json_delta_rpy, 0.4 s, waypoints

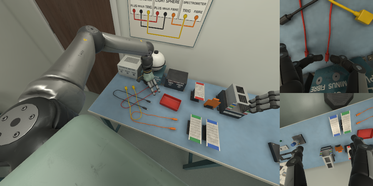R 496 -260 1170, 0 0 -100, 0 100 0, 126, tips 0 -75 145, 23 74 147, 0 74 147, -23 74 147. L 614 289 877, 3 -9 -100, 37 93 -7, 16, tips 0 18 128, 23 -102 130, 0 -16 129, -23 -102 130. Base. Head 33 51. Camera 119 42 1476, 52 34 -78, 55 -84 0

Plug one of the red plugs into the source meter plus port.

{"right": {"position": {"x": -0.1, "y": -0.1, "z": 0.0}}, "left": {"position": {"x": 0.7, "y": -0.8, "z": -26.1}, "rotation": {"roll": 0.0, "pitch": 0.1, "yaw": -0.5}, "grip": 0.15, "thumb": {"thumb_x": 0.0, "thumb_y": 1.0, "thumb_z": 1.4}, "index": {"index_x": 0.0, "index_y": -0.6, "index_z": -0.9}, "middle": {"middle_x": 0.0, "middle_y": -2.0, "middle_z": 2.0}, "ring": {"ring_x": 0.0, "ring_y": -0.6, "ring_z": -0.9}}}
